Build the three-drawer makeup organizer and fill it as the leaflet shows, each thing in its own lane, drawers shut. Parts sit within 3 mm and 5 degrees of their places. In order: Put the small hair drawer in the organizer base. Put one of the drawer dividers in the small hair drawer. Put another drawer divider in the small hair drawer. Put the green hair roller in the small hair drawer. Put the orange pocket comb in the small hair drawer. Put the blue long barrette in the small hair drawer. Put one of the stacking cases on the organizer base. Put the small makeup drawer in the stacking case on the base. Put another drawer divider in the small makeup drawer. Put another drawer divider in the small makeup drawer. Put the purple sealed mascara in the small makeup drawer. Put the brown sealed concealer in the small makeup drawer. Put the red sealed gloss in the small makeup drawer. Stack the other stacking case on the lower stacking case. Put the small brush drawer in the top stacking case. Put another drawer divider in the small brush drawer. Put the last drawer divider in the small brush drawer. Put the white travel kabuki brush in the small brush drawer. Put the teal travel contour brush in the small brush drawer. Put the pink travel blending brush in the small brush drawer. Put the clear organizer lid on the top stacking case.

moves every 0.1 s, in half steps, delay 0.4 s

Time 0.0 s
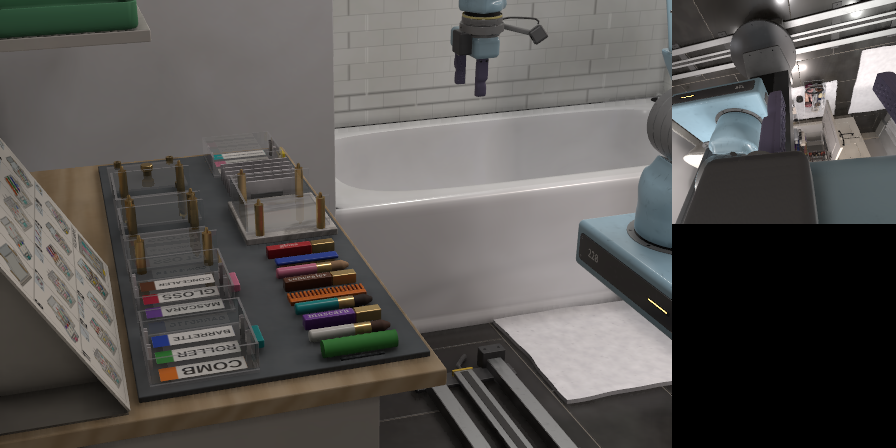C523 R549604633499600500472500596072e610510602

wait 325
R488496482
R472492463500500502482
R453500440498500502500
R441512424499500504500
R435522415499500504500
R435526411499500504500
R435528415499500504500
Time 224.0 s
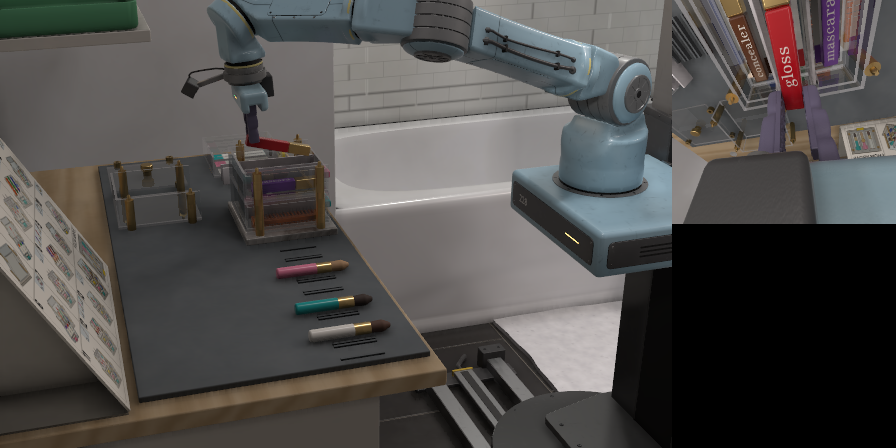C523 R455622640505600501525499403016e529572611

hold
hold
hold
R500516502500500502500
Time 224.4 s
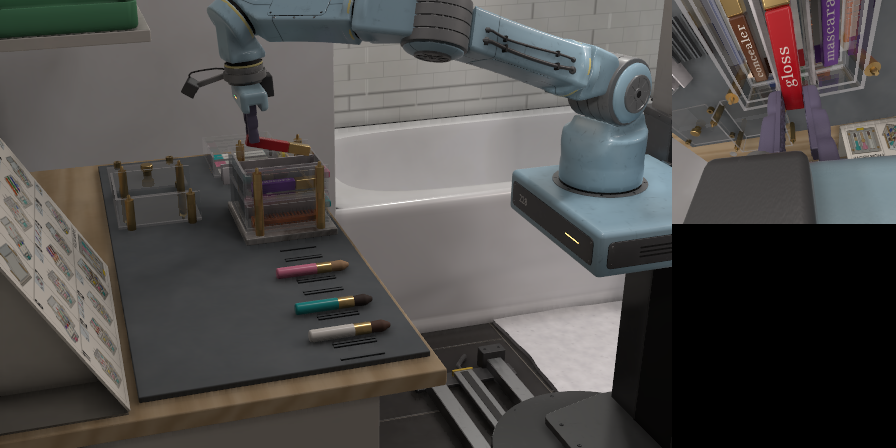C523 R455622640505600501525499403016e529572611

R502532502502502502500
R502542500502502502500
R502540500
R500530500
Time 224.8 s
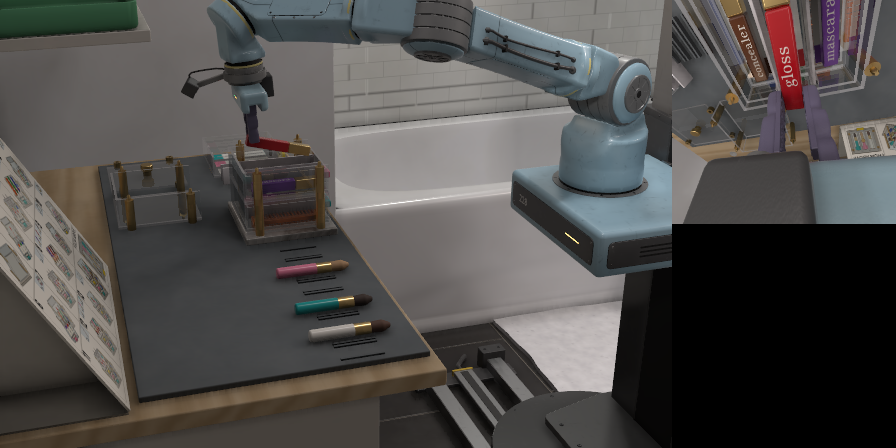C523 R455622640505600501525499403016e529572611

R500518500
hold
R500502500500500500510
R500500500500500500504
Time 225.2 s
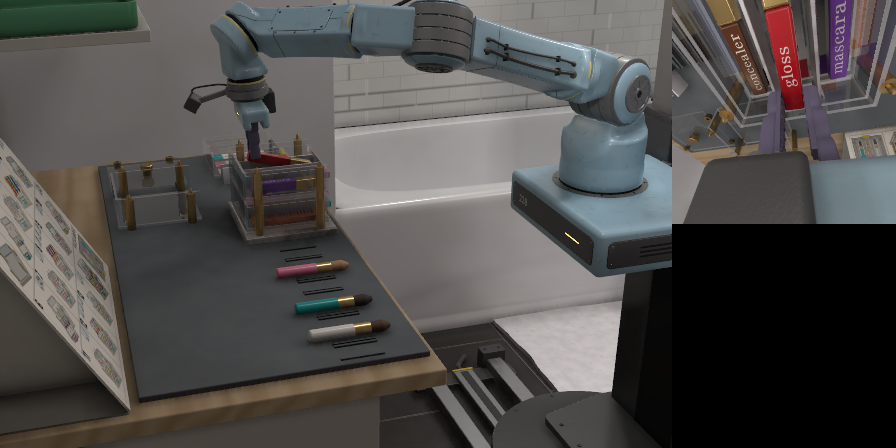C523 R456630640504600502525501403016e529576609

hold
hold
hold
hold
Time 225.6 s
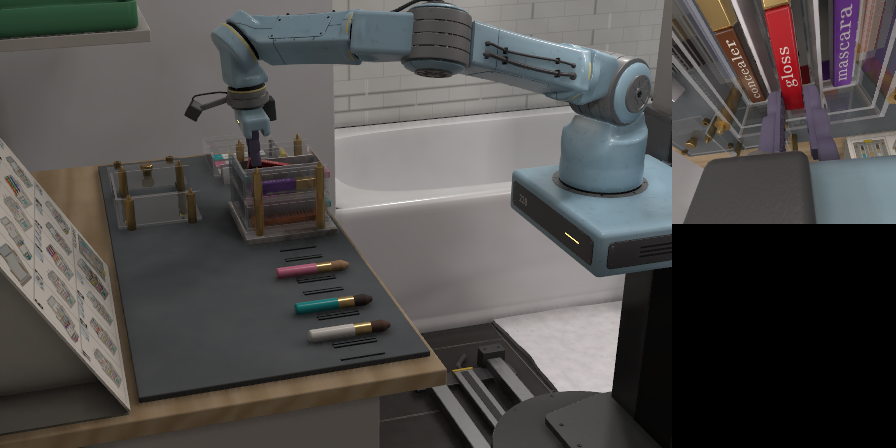C523 R456632640504600502525501403017e528577608

hold
hold
hold
hold
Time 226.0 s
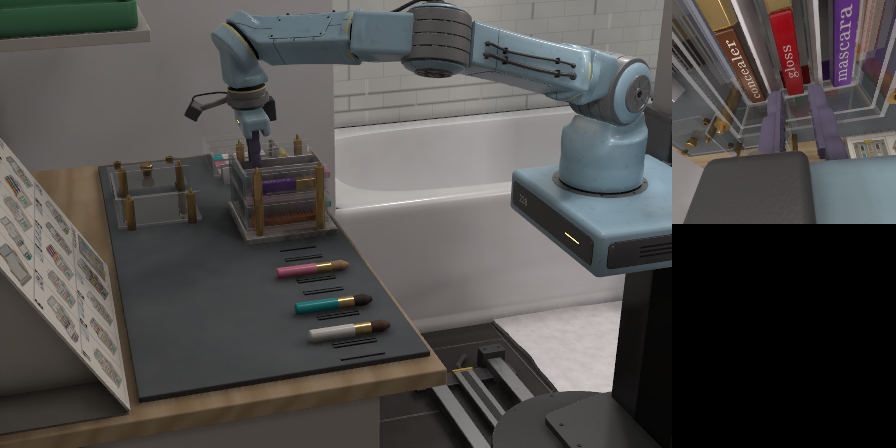C523 R456632640504600502525501403020e528577608

hold
R498484502
R498468502498500502500e503488504
R499468506498500509500
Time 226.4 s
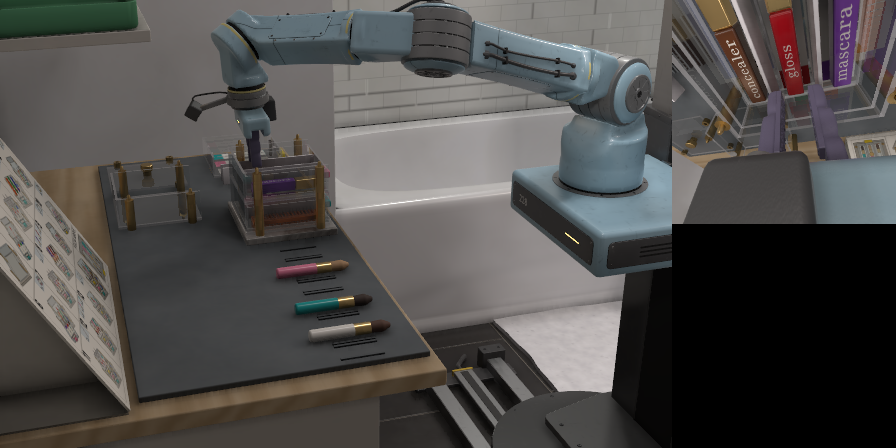C523 R456632640504600502525501403020e528577608

R499478506495500517500
R498482509495500524500
R498486511494500528500
R497490513494500530500
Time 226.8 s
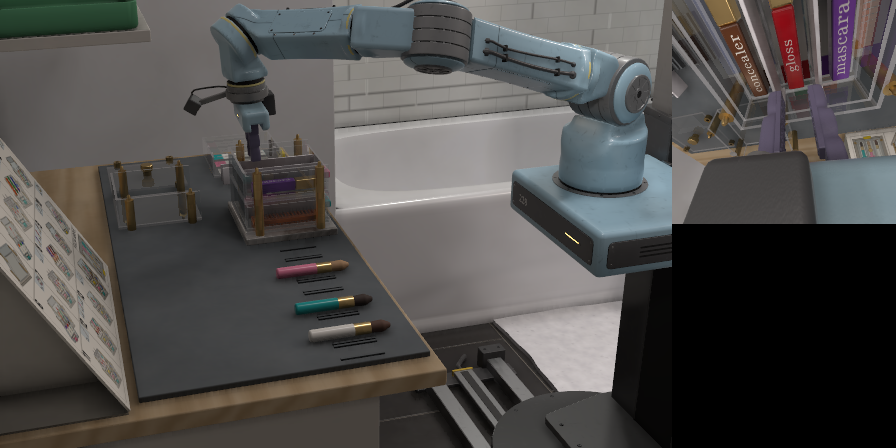C523 R455629640503600502525501403020e529576609

R498488511494500528500
R500490508496500519500
R499494506497500513500
hold
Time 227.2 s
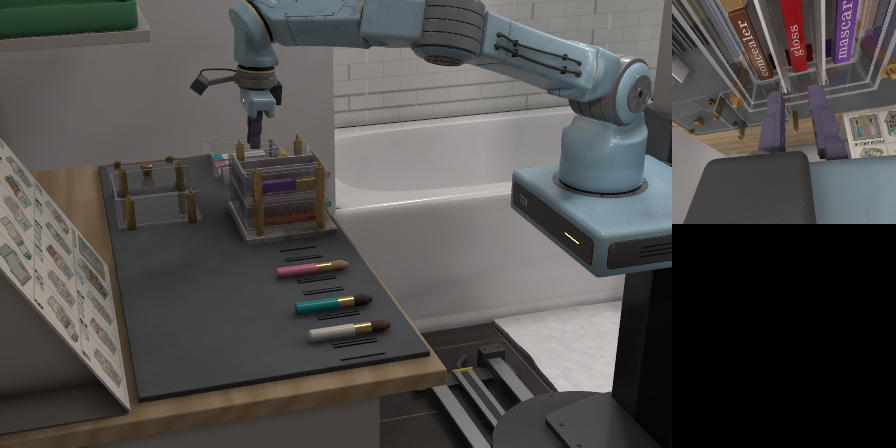C523 R455625642487599497525501403020e533572605

hold
hold
hold
hold
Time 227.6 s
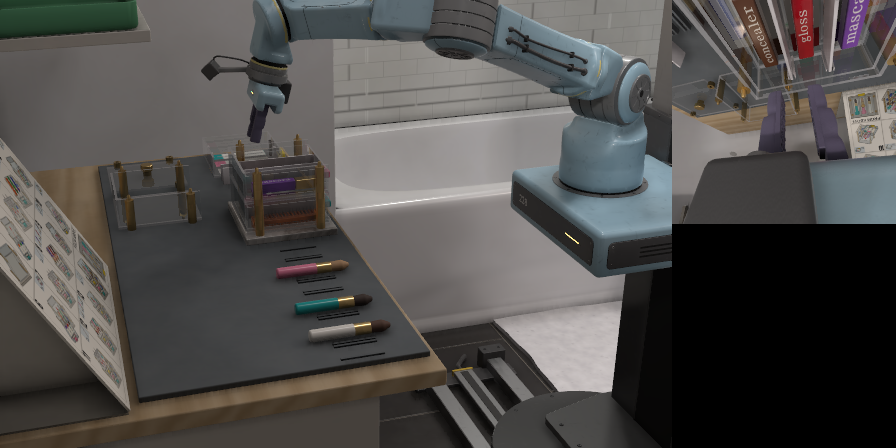C523 R455623644472596493525501403020e536569603

hold
hold
hold
hold
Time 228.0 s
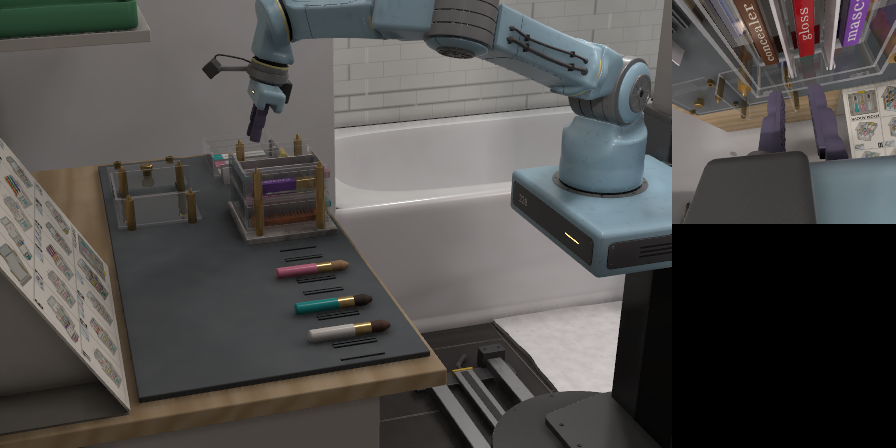C523 R455623644471595493525500403020e536569603

hold
hold
hold
hold
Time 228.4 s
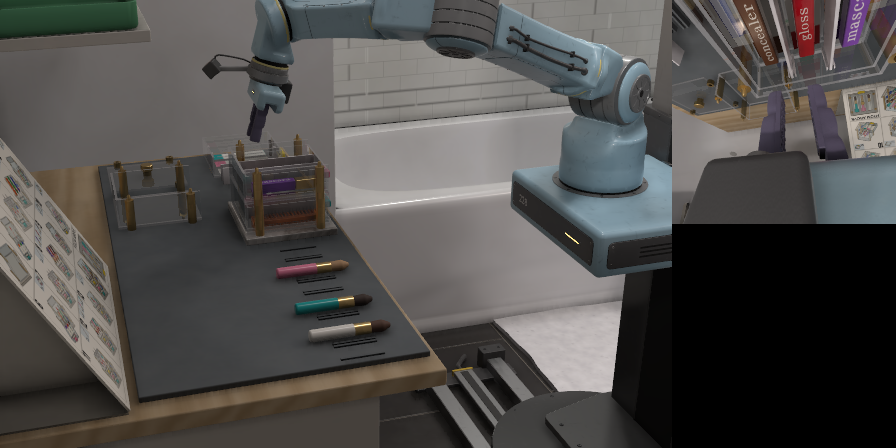C523 R455623644471596493525500403020e536569603

hold
hold
hold
hold
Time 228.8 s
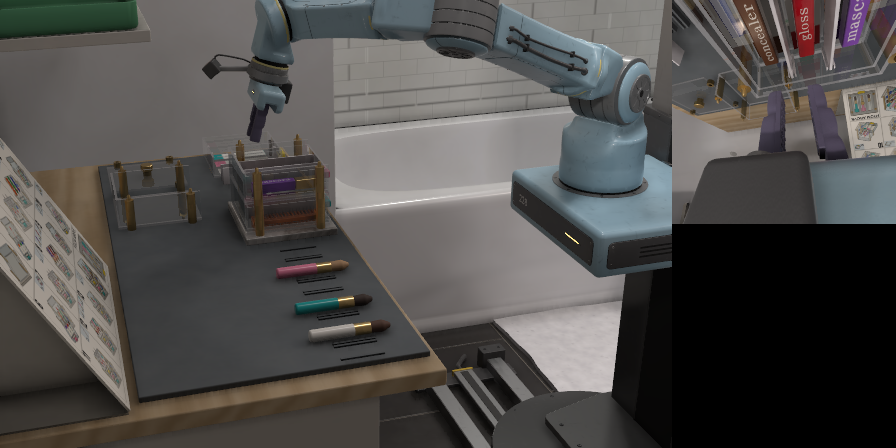C523 R455623644471596493525500403020e536569603

hold
hold
hold
hold
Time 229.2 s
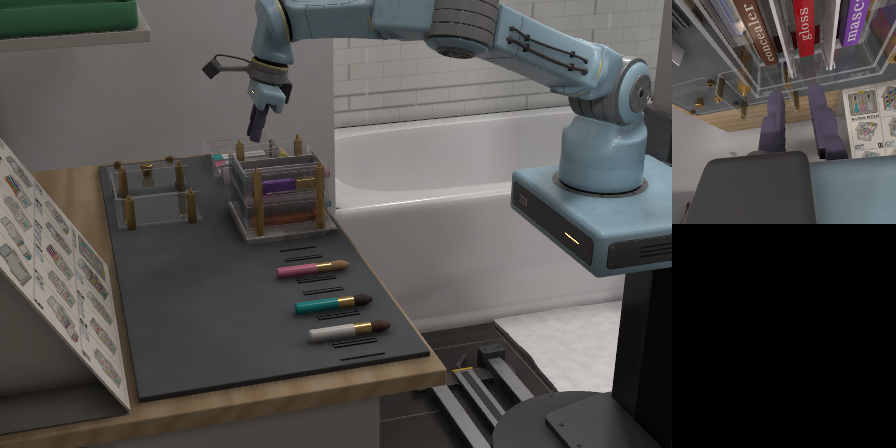C523 R455623644471596493525500403020e536569603

hold
hold
hold
hold
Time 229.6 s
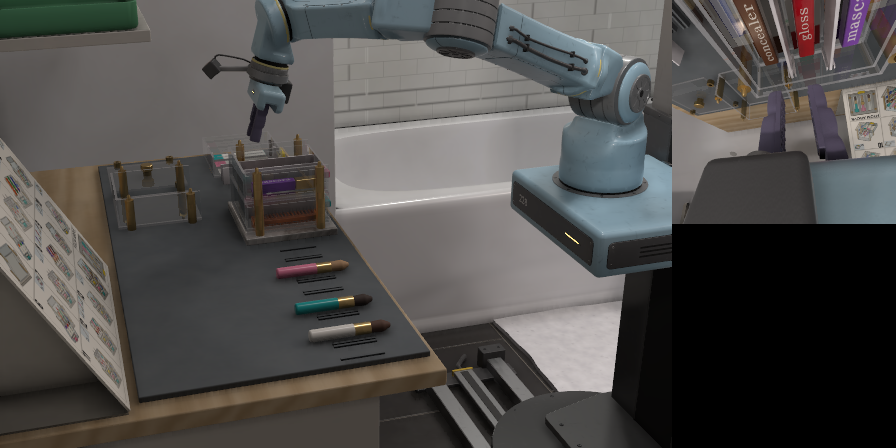C523 R455623644471596493525500403020e536569603

hold
hold
hold
hold
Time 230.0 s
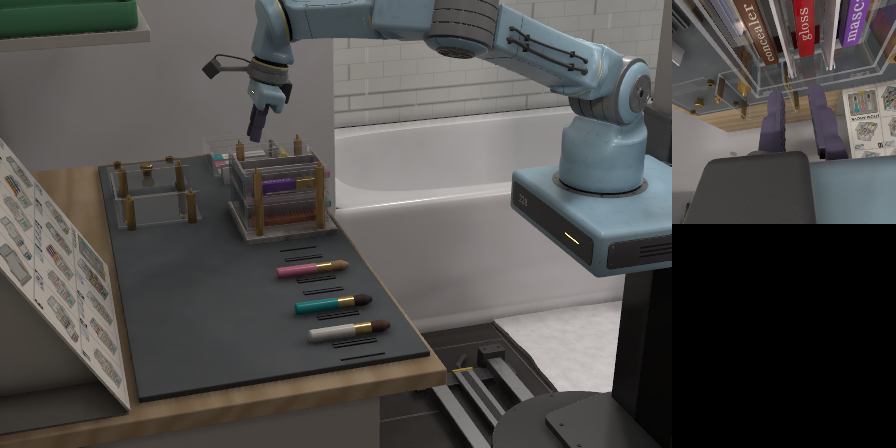C523 R455623644471596493525500403020e536569603

hold
hold
hold
hold
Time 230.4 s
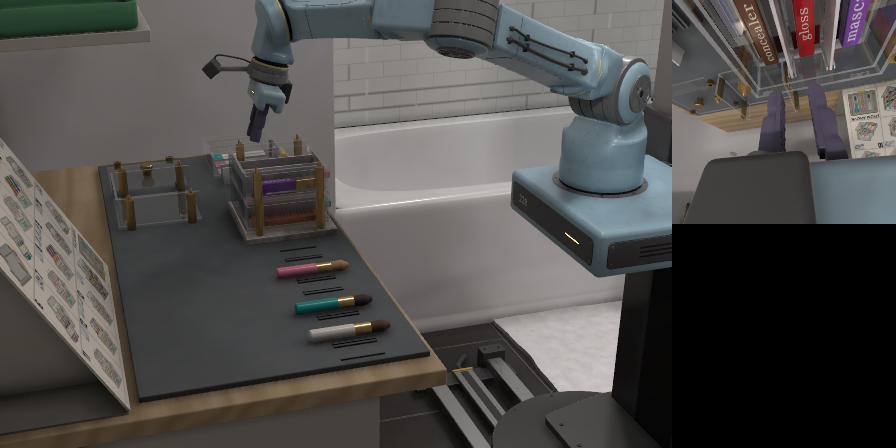C523 R455623644471596493525500403020e536569603

hold
hold
hold
hold
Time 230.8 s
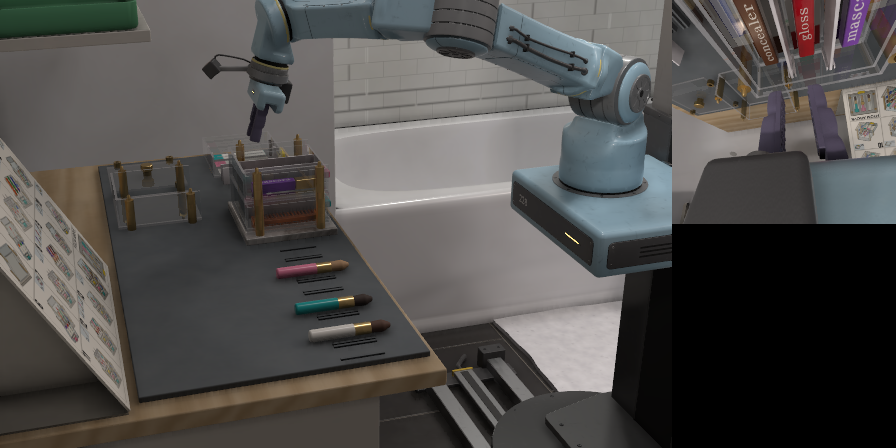C523 R455623644471596493525500403020e536569603

hold
hold
hold
hold
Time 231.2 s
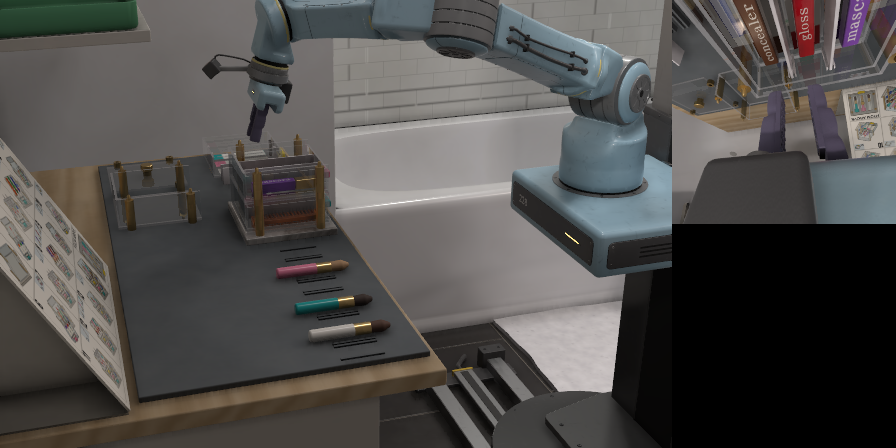C523 R455623644471596493525500403020e536569603

hold
hold
hold
hold
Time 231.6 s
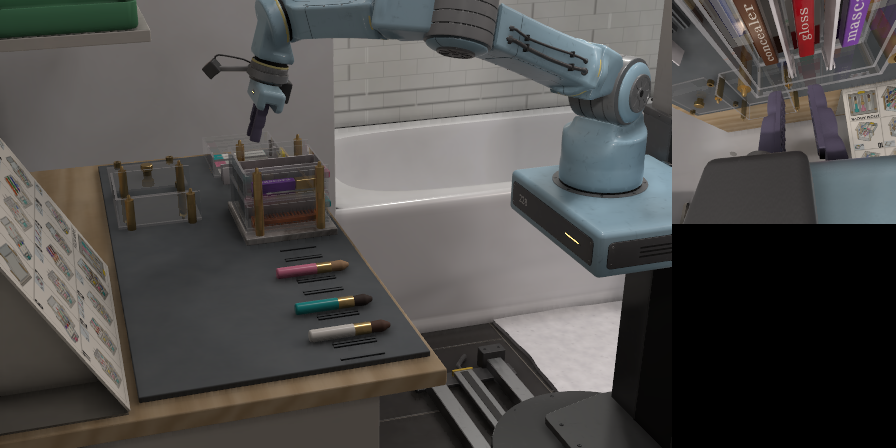C523 R455623644471596493525500403020e536569603

R496492503502486498500
R495486507503470493500
R493486514504454491500
R489492517504442489500
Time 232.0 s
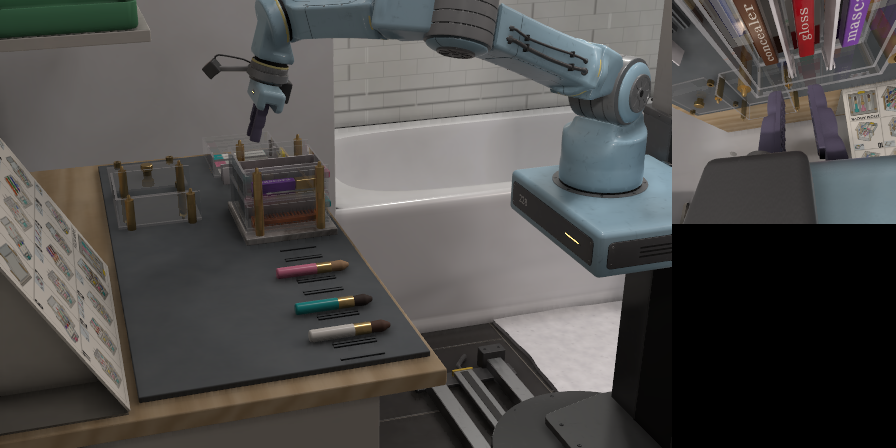C523 R455623644471596493525500403020e536569603

R486494519506436489500
R484494524510434488493
R484498522512434489500e470504551
R482500522511434492500e473510546
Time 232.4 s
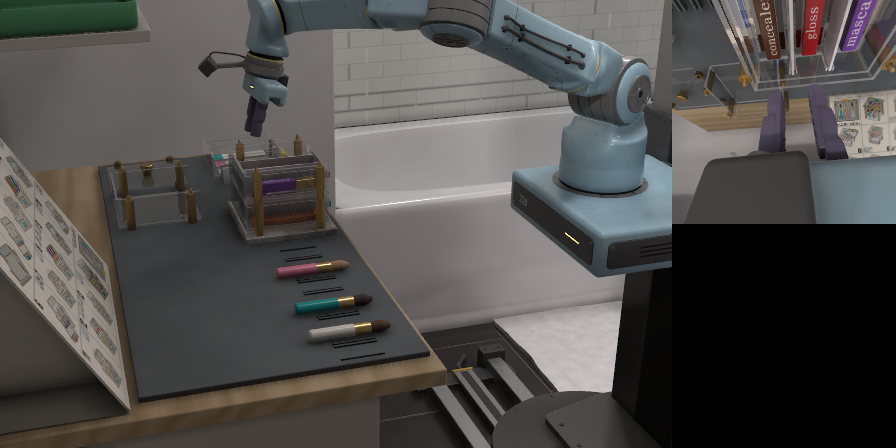C523 R454621646477597490544501410020e534565609

R482502522513434493500
R480502522513434495500
R476504521514434497500
R474506524514434499500
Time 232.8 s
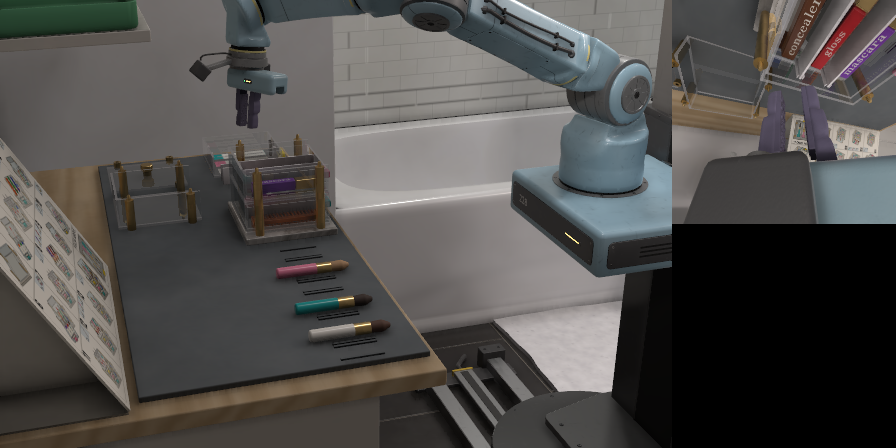C523 R451620651491599490581501442013e528562622

R474506524515434501500
R472504522515434503500
R468506523515434505500
R466510521514434507500
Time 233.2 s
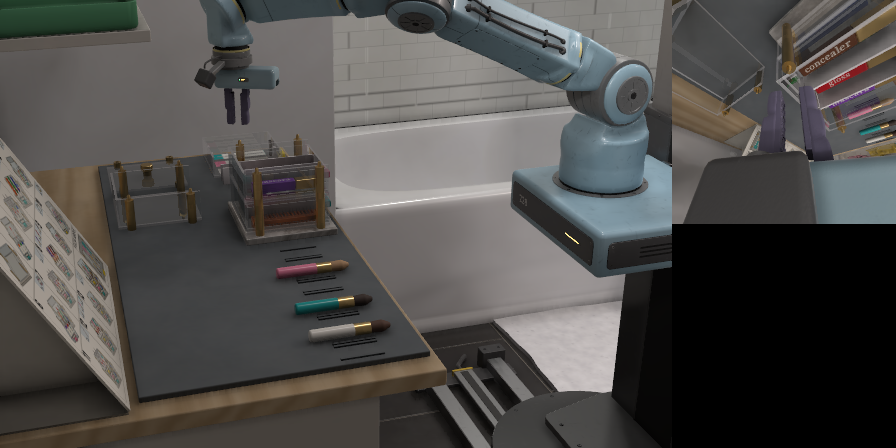C523 R446620655499600498599501488013e523565631

R466510521512434508500
R466510521512434510500
R464512522513434512500e496502511
R461514518511434512500
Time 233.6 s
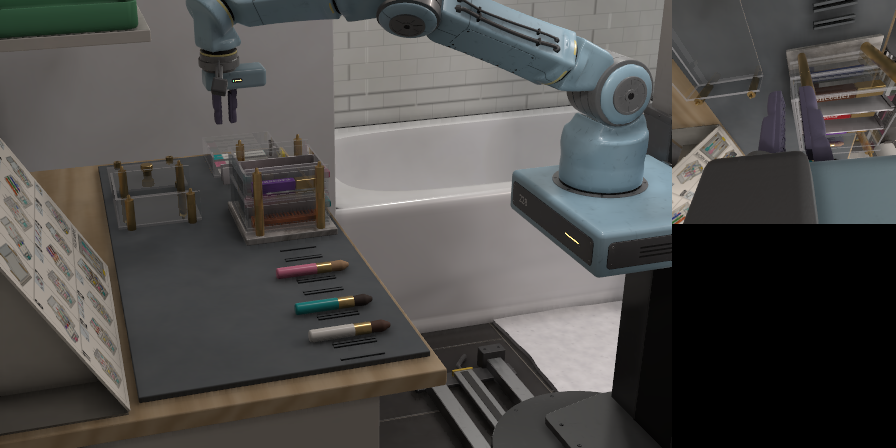C523 R440622661496600509593500538013e520567636

R459518519507434515500
R459520519505434515500
R459522517503434516500
R456528515501434516500
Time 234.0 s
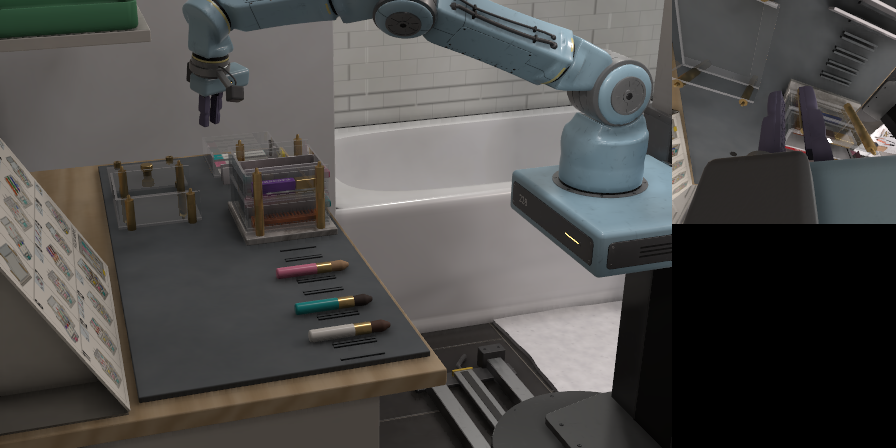C523 R432624665484598514563499578013e519568640

R459538517499438516500
R460548516499442515500
R473550510498460511500
R487544505497480507500
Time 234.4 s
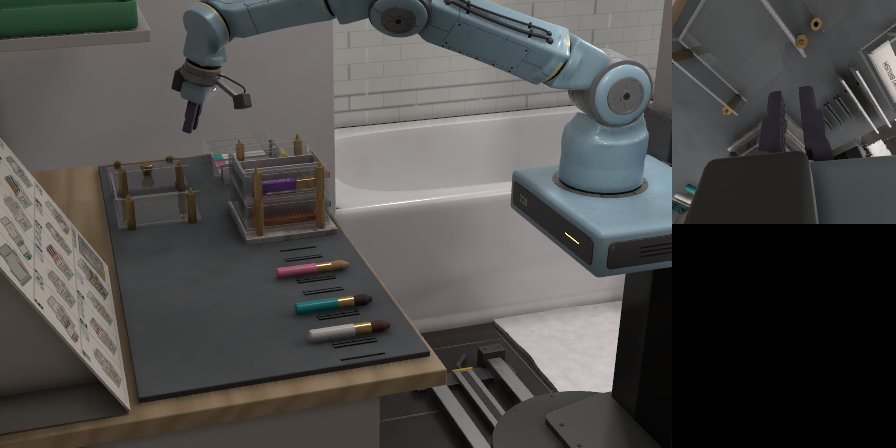C523 R423628669469595507517498599013e517569648

R496522499498492502500
hold
R500500500
hold
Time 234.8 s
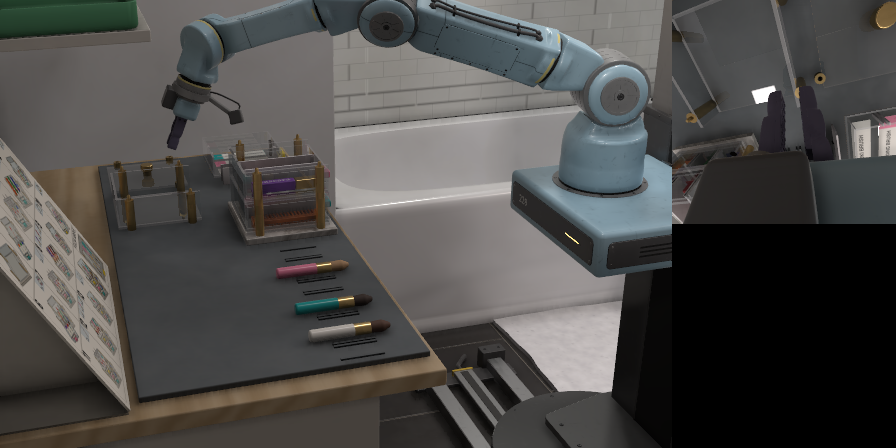C523 R415638672461592492476498597013e513576660

hold
hold
hold
hold
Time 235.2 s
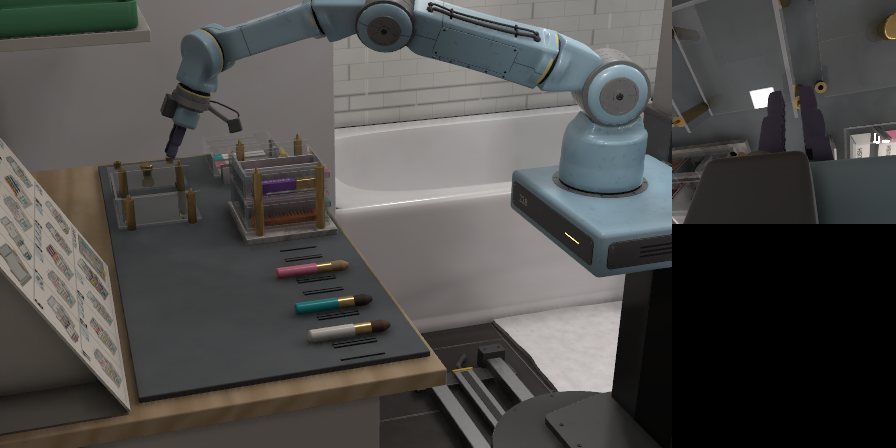C523 R414641672460591490473498596013e512578661

hold
hold
hold
hold
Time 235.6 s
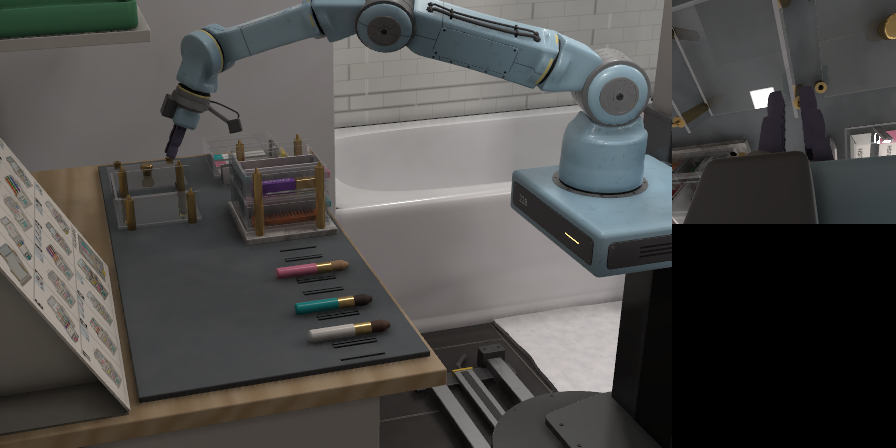C523 R414641672460591490473498596013e512578661

hold
hold
hold
hold
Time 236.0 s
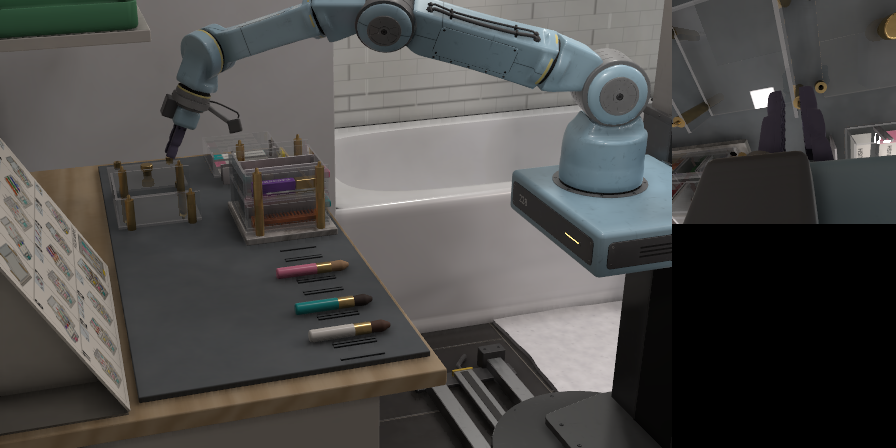C523 R414641672460591490473498596013e512578661

hold
hold
hold
hold
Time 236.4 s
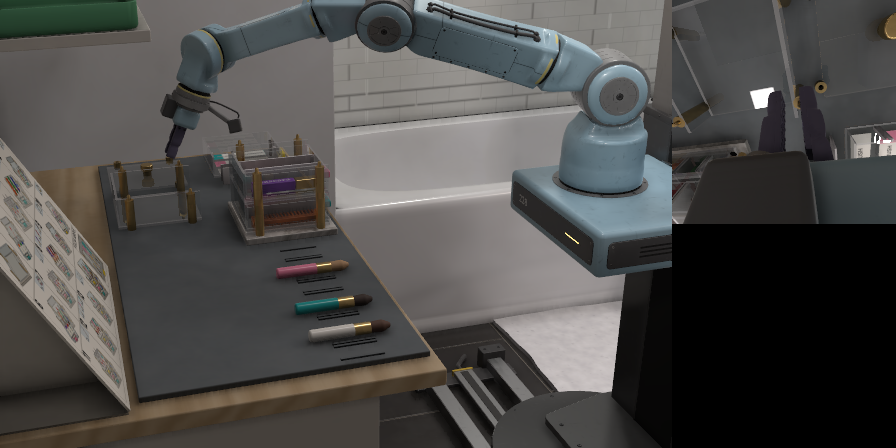C523 R414641672460591490473498596013e512578661

hold
hold
hold
hold
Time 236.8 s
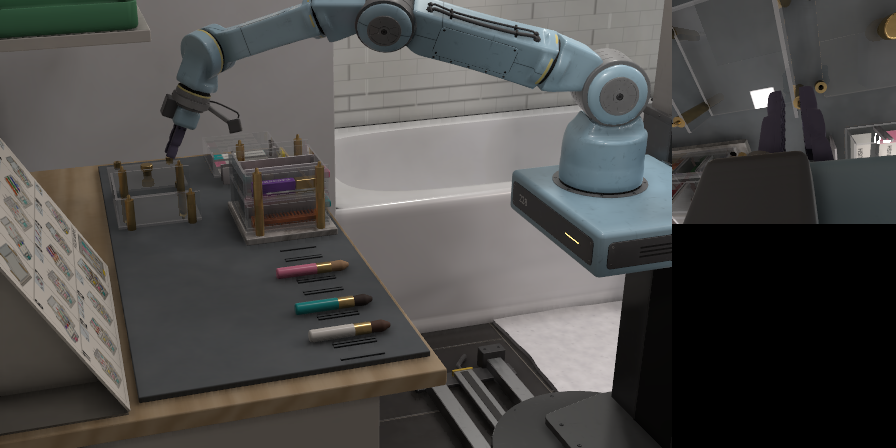C523 R414641672460591490473498596013e512578661

hold
hold
hold
R493514497
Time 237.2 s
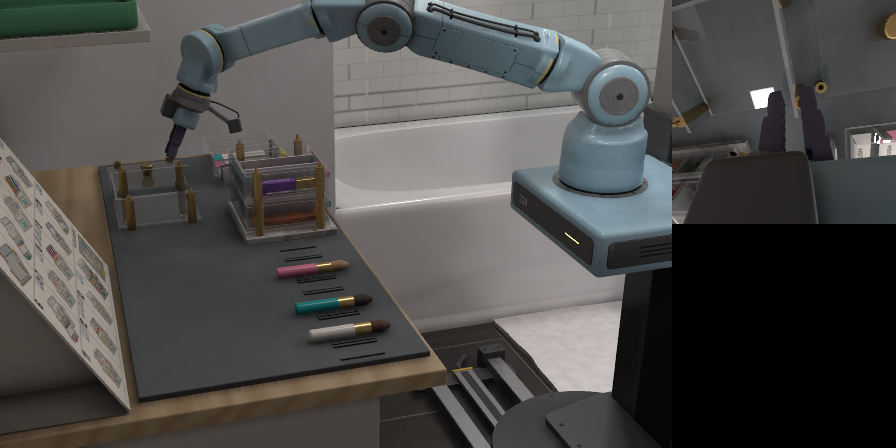C523 R414641672460591490473498596013e512578661

R487530495
R487542497
R494540499
R496530503
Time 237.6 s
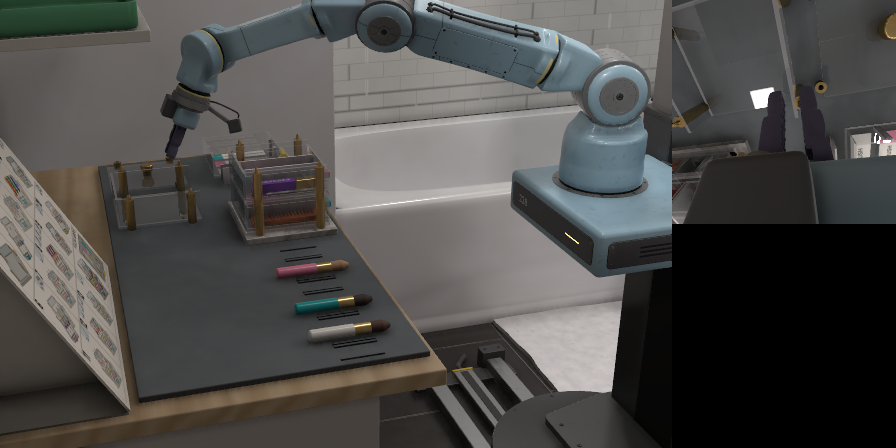C523 R414641672460591490473498596013e512578661

R497520505
hold
R498502502
R500500500500500500487
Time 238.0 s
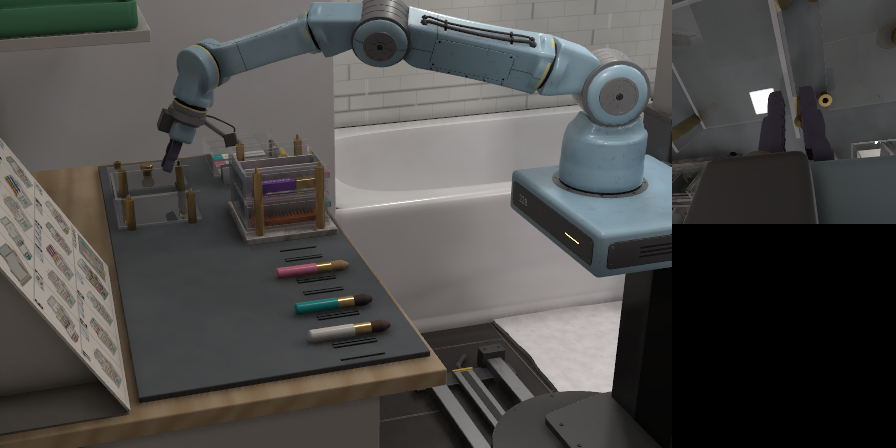C523 R412649672460591491473498596013e510585662

hold
hold
hold
hold
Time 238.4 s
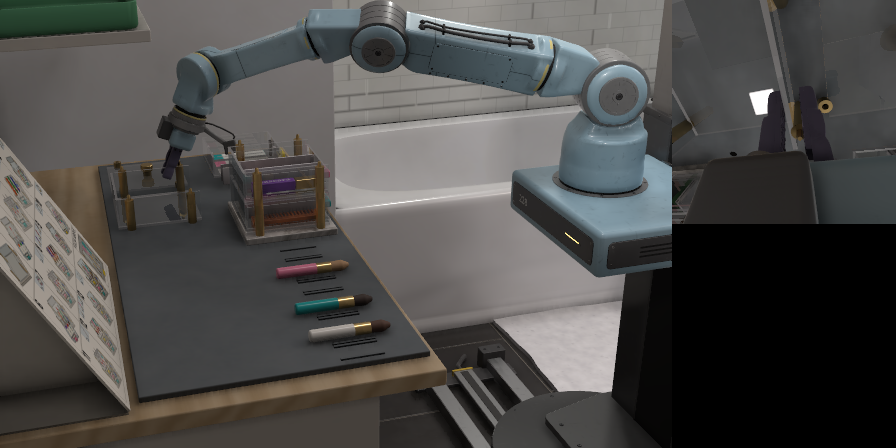C523 R411651672460591490473498596013e510588663

hold
hold
hold
hold
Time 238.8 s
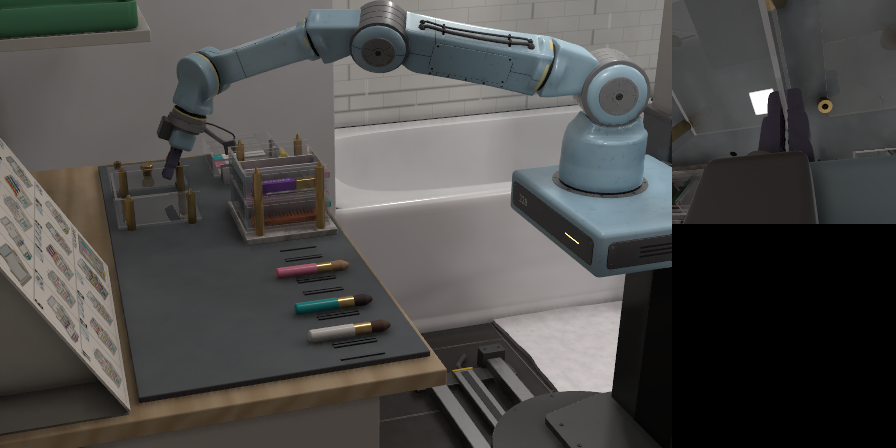C523 R412651672460591490473498596003e510587663

hold
hold
hold
hold
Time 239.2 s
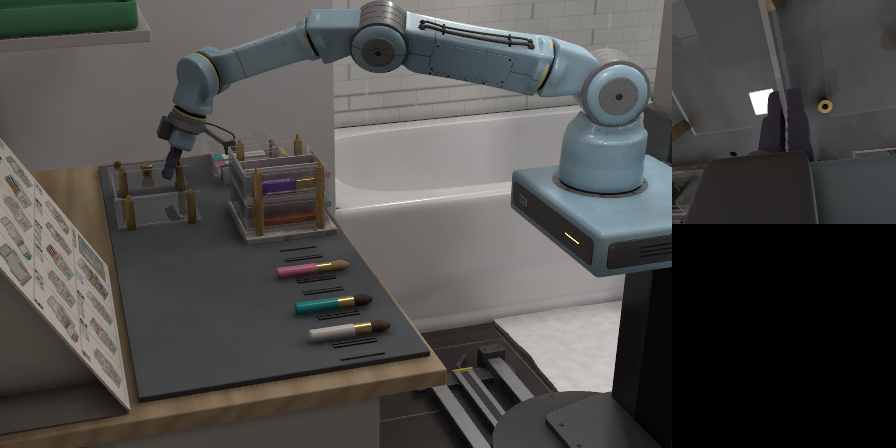C523 R412651672460591490473498596003e510587663

hold
hold
hold
hold
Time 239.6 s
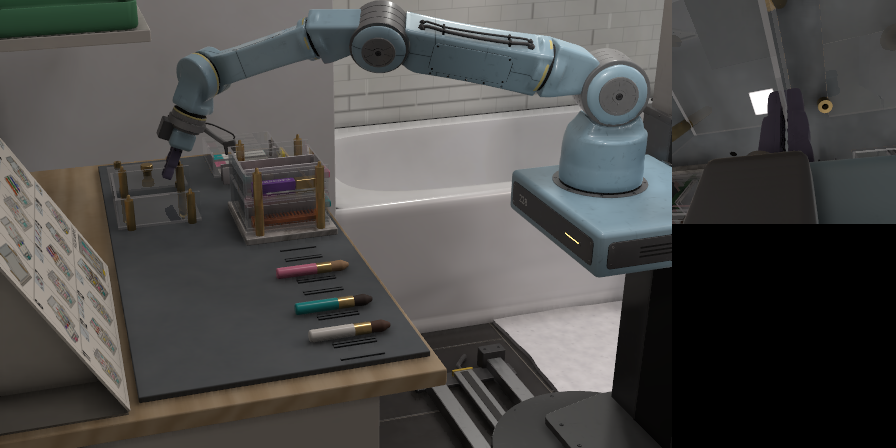C523 R412651672460591491473498596003e510587663

R500480500
R500458500
R500430500
R504412499
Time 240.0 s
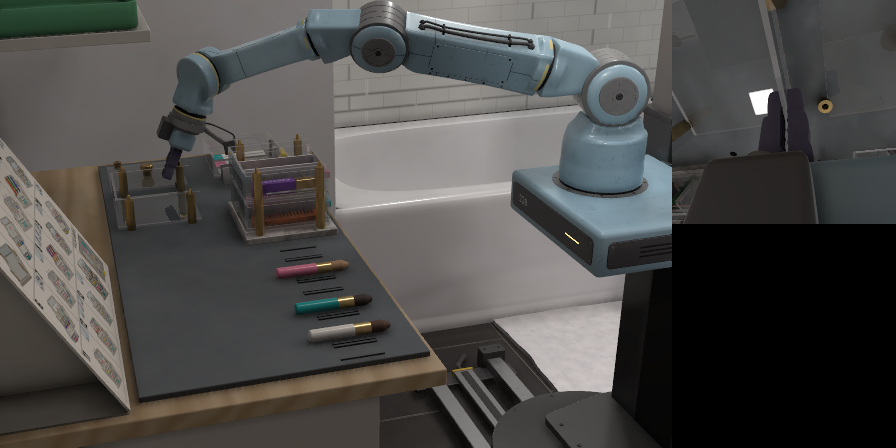C523 R412651672460591491473498596003e510587663

R518404496
R533408491e532414477
R554420485e544396466
R570434481
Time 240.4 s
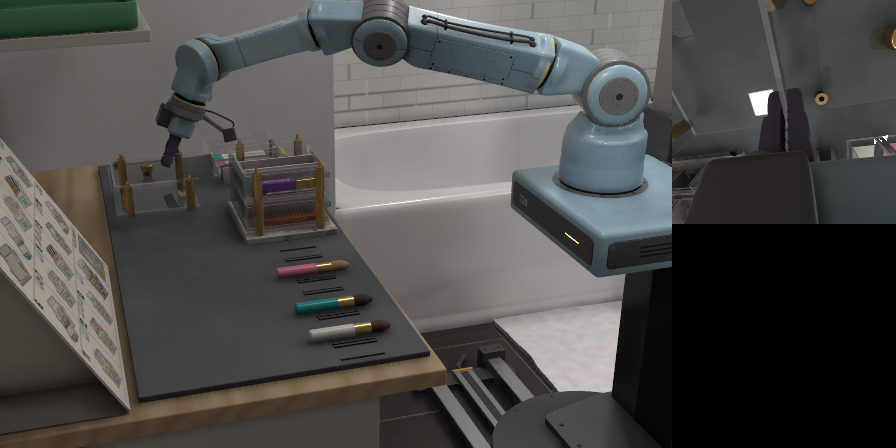C523 R412643672460591491473498596003e511584663

R581448479
R589460475
R593474475
R597482476
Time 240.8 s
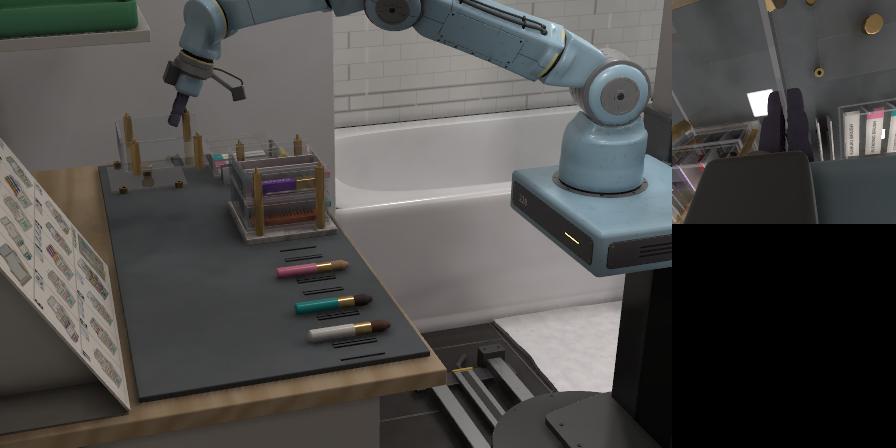C523 R419624671460591491473498596003e518565658

R597490476
R597498476
R593508477
R585514478
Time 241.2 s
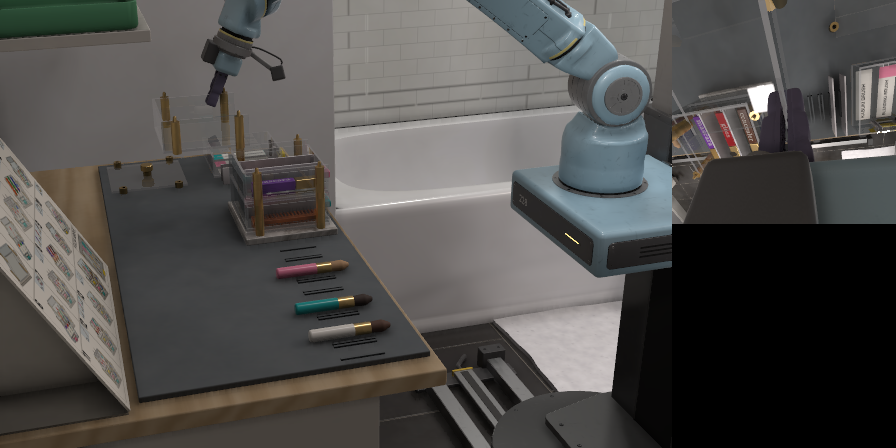C523 R438615666460591490473498596003e533543652

R562518483
R535518491e515490493
R515512495e504498491
R504504499500500500500e500500498
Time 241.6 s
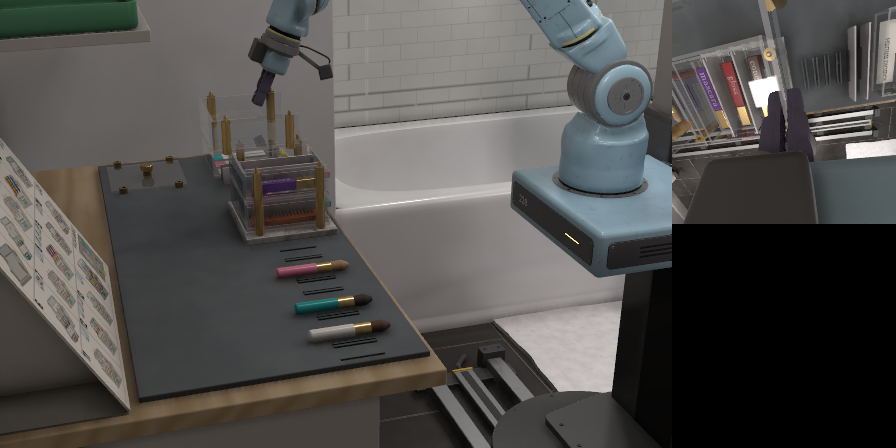C523 R459615661460591490473499596003e548529650

Re500500502
hold
hold
hold
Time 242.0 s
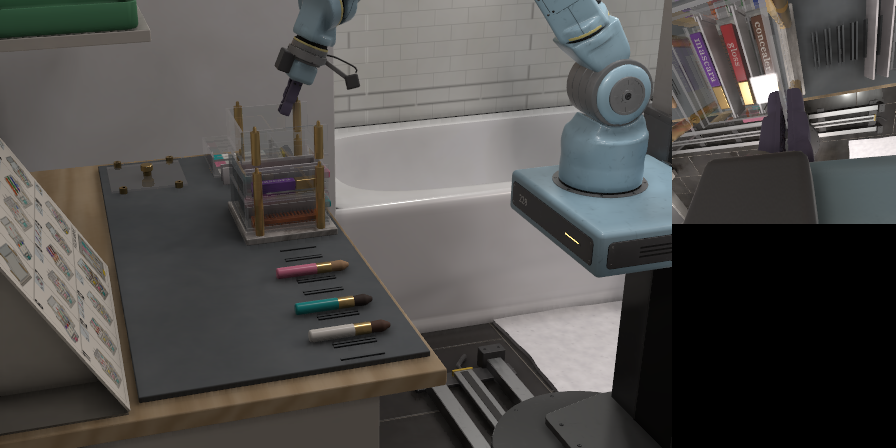C523 R468618659460591490473499596003e553526649

hold
hold
hold
hold
